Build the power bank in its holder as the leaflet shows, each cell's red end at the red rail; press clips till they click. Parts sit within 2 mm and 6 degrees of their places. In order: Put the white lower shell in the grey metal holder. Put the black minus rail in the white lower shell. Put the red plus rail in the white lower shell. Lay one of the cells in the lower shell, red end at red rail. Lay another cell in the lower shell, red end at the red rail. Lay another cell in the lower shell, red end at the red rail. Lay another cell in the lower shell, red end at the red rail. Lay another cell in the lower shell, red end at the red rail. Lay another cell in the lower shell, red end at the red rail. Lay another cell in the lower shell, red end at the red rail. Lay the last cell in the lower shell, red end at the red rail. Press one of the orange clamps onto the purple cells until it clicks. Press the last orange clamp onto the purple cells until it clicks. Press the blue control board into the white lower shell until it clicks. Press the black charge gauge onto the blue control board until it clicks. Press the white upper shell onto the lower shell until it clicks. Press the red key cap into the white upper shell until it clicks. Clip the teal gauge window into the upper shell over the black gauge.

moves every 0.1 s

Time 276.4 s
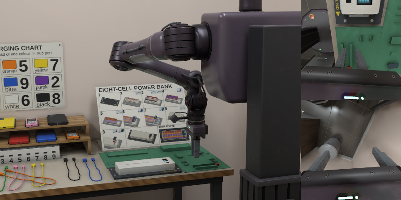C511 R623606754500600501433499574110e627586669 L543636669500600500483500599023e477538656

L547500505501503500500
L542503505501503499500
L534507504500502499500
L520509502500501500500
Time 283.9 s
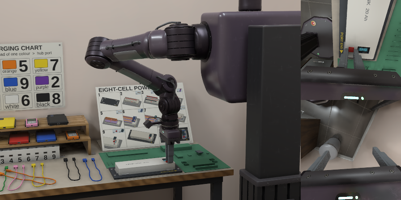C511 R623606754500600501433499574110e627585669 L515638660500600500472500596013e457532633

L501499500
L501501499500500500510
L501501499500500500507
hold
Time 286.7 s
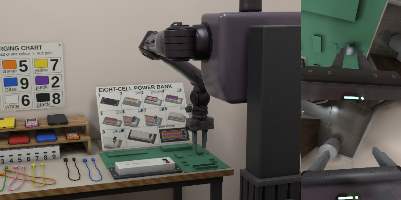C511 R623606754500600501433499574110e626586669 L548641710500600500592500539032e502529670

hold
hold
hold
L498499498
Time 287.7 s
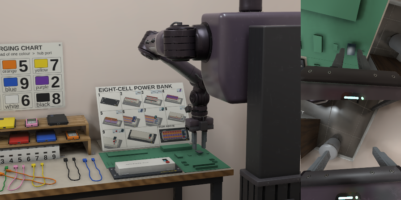C511 R623606754500600501433499574110e626586669 L548641710500600500592500539032e501529669

L500506500
L499506499500501500500
L499505498
L499503498
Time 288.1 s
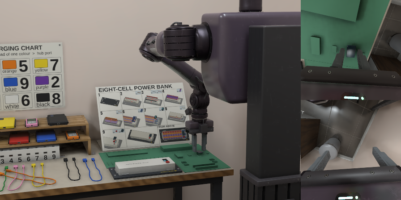C511 R623606754500600501433499574110e626586669 L548644710500600500592500538032e502530669

L499502499
hold
hold
L500499499500500500481
hold
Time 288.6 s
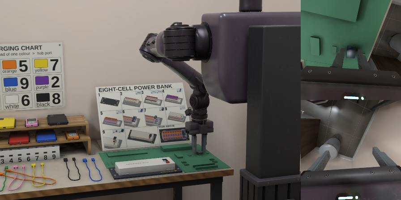C511 R623606754500600501433499574110e626586669 L548644710500600500592500538032e503531670

hold
hold
hold
hold
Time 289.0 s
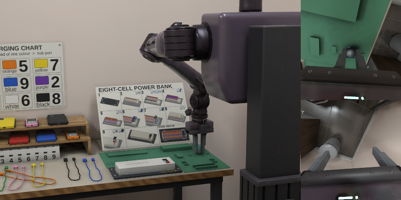C511 R623606754500600501433499574110e626586669 L548644710500600500592500538022e503531670

hold
hold
L499491498
L497483495
L488479487
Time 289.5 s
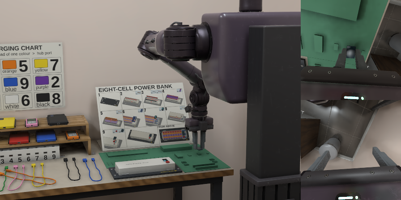C511 R623606754500600501433499574110e626586669 L547639708500600500593500538022e501529669

L478480476500502500500
L470486467500503499500
L465494462500503499500
L463499460500503500500e464490480
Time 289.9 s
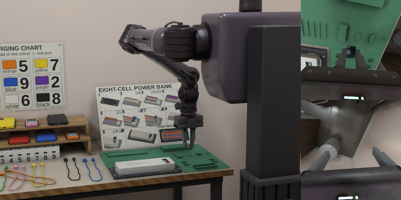C511 R623606754500600501433499574110e626586669 L534634694500600501594499534022e484522662

L464500460499503500500e463497476
L464500461499503500500e460504470
L464501460500503500500e459508465
L467500464500503501500e465508465
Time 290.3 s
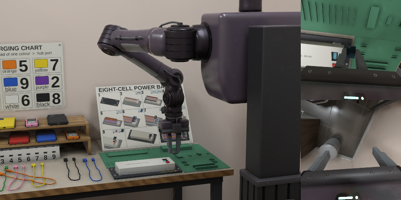C511 R623606754500600501433499574110e626586669 L518635676500600501595499530022e467522648

L471502468500503501500
L481505478
L490506488500501500500e493506488
L496504495e495507493
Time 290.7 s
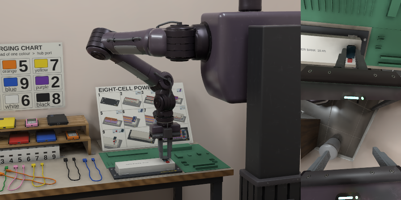C511 R623606754500600501433499574110e626586669 L511637667500600501596500527022e458525637

hold
hold
hold
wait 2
L502499500
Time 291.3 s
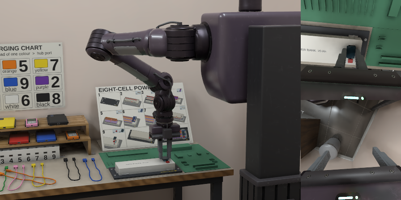C511 R623606754500600501433499574110e627586669 L511637667500600501596500527022e458526636

hold
L501500500
hold
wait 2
L500500499
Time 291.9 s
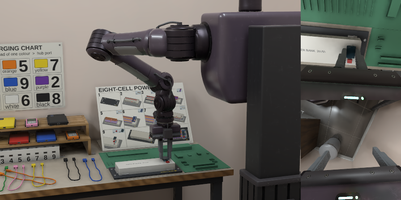C511 R623606754500600501433499574110e627586669 L511637668500600501596500527022e458526637

L500502499
L500503498
L500503499
L500505499
